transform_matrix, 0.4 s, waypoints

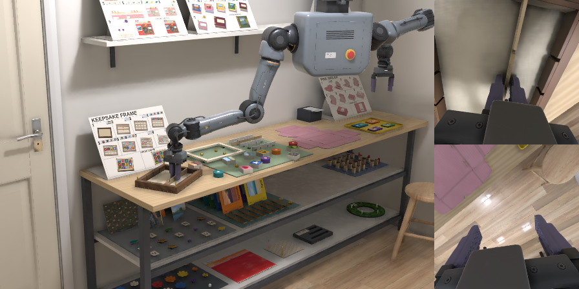R 389 -533 304, 0 0 -100, 0 -100 0, 94. L 33 707 26, 0 0 -100, -64 -77 0, 16. Base. Camera -2386 1228 908, 92 -27 -28, -28 -96 1
right matrix: 1.000 -0.001 0.000 0.389 -0.001 -1.000 0.000 -0.533 0.000 0.000 -1.000 0.304; gripper: 0.094
left matrix: 0.770 -0.638 0.000 0.033 -0.638 -0.770 -0.002 0.707 0.001 0.002 -1.000 0.026; gripper: 0.016
base: 0.000 0.000 0.000

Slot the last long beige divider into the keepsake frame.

right matrix: 1.000 0.000 0.000 0.389 0.000 -1.000 -0.001 -0.532 0.000 0.001 -1.000 0.304
left matrix: 0.770 -0.639 0.000 0.037 -0.639 -0.770 -0.002 0.702 0.001 0.002 -1.000 0.078; gripper: 0.024
